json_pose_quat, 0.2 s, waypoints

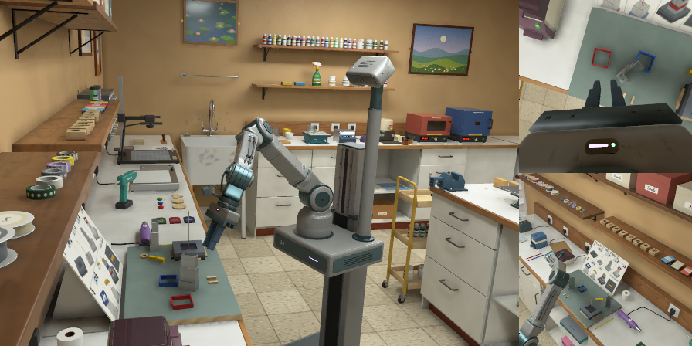R 671 209 185, 45 -1 -89, 0 -100 1, 18. Camera 1354 1406 737, -57 -79 -23, -82 57 4
{"arm": {"position": [0.671, 0.209, 0.185], "rotation": [0.005, 0.972, 0.001, 0.233], "gripper": 0.018}}

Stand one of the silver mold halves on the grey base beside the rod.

{"arm": {"position": [0.677, 0.200, 0.186], "rotation": [0.023, 0.970, -0.075, 0.232]}}
